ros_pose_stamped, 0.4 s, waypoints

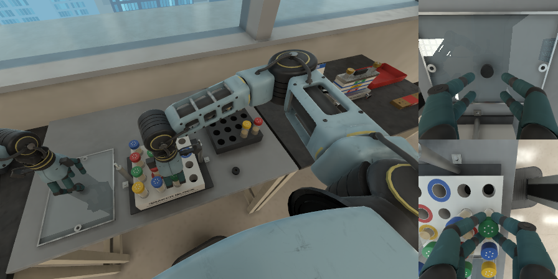R 363 -36 121, 0 0 -100, -99 13 0, 7, tips 19 -10 130, 19 13 130, -19 13 130, -19 -12 131. L 524 271 68, 0 0 -100, 99 -15 0, 43, tips 19 29 131, 19 -30 131, -19 -30 131, -19 30 131. Base. Camera 120 -32 609, 53 -27 -81, -45 -89 0
right_pose: {position: {x: 0.3634, y: -0.0363, z: 0.1207}, orientation: {x: 0.661, y: -0.751, z: 0.001, w: 0.000}}
right_gripper: {position: 0.0068}
right_thumb: {thumb_x: 0.0193, thumb_y: -0.0105, thumb_z: 0.1300}
right_index: {index_x: 0.0186, index_y: 0.0125, index_z: 0.1303}
right_middle: {middle_x: -0.0186, middle_y: 0.0128, middle_z: 0.1302}
right_ring: {ring_x: -0.0186, ring_y: -0.0118, ring_z: 0.1306}
left_pose: {position: {x: 0.5235, y: 0.2707, z: 0.0676}, orientation: {x: 0.757, y: 0.654, z: -0.001, w: 0.001}}
left_gripper: {position: 0.0430}
left_thumb: {thumb_x: 0.0186, thumb_y: 0.0294, thumb_z: 0.1313}
left_index: {index_x: 0.0186, index_y: -0.0297, index_z: 0.1308}
left_middle: {middle_x: -0.0186, middle_y: -0.0297, middle_z: 0.1308}
left_ring: {ring_x: -0.0186, ring_y: 0.0296, ring_z: 0.1313}
base: {forward: 0.0000, left: 0.0000, turn_left: 0.000}

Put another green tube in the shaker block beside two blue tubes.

right_pose: {position: {x: 0.3699, y: -0.0651, z: 0.1649}, orientation: {x: 0.661, y: -0.751, z: 0.001, w: 0.000}}
right_gripper: {position: 0.0363}
right_thumb: {thumb_x: 0.0181, thumb_y: -0.0268, thumb_z: 0.1311}
right_index: {index_x: 0.0186, index_y: 0.0262, index_z: 0.1309}
right_middle: {middle_x: -0.0186, middle_y: 0.0267, middle_z: 0.1309}
right_ring: {ring_x: -0.0186, ring_y: -0.0265, ring_z: 0.1305}
left_pose: {position: {x: 0.5235, y: 0.2709, z: 0.0676}, orientation: {x: 0.757, y: 0.654, z: -0.001, w: 0.001}}
left_gripper: {position: 0.0435}
left_thumb: {thumb_x: 0.0186, thumb_y: 0.0297, thumb_z: 0.1313}
left_index: {index_x: 0.0186, index_y: -0.0301, index_z: 0.1307}
left_middle: {middle_x: -0.0186, middle_y: -0.0301, middle_z: 0.1307}
left_ring: {ring_x: -0.0186, ring_y: 0.0293, ring_z: 0.1316}
base: {forward: 0.0000, left: -0.0001, turn_left: 0.000}
